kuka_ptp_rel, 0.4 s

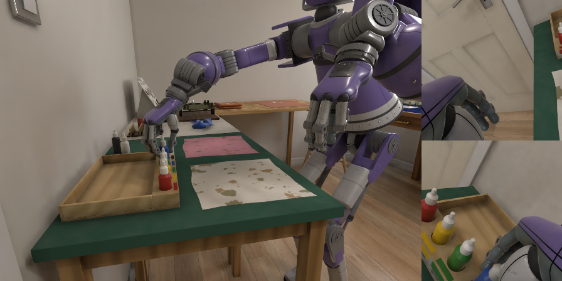R joints 104 7 -85 56 52 -55 46, 681 40 74, 0 3 -100, 97 23 1, 20, tips 15 28 124, 24 64 126, 6 64 125, -10 43 56. L joints 36 48 6 130 34 -100 40, 450 345 142, 0 0 -100, -94 -34 0, 43, tips 15 -18 124, 24 -76 125, 6 -76 125, -10 -41 66. Torso joints 398. Base. Camera 797 637 259, -38 -89 -26, -92 40 -3

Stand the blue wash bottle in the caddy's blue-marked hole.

R: PTP_REL {A1 -1.58, A2 -0.87, A3 -0.18, A4 -2.00, A5 -0.99, A6 1.75, A7 -0.26}
R: GRIP(5.3)
L: GRIP(42.9)
